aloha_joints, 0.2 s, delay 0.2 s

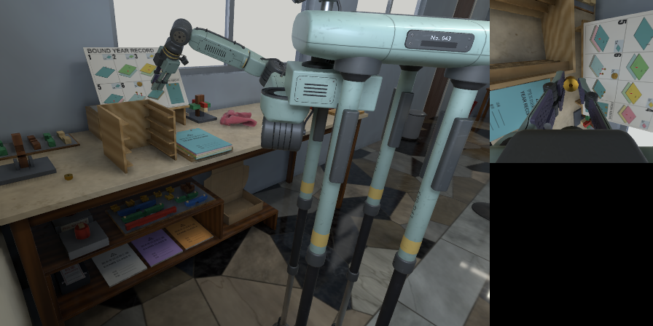R joints 93 103 -68 99 82 -82 -35, 705 -391 283, 51 -33 -79, 54 -60 59, 23. Torso joints 619. Base. Camera 300 802 521, 3 -91 -42, -100 -6 6
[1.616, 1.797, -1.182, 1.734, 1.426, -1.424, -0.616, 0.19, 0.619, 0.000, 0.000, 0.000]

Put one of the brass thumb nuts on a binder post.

[1.657, 1.788, -1.179, 1.491, 1.544, -1.523, -0.907, 0.10, 0.619, 0.000, 0.000, 0.000]
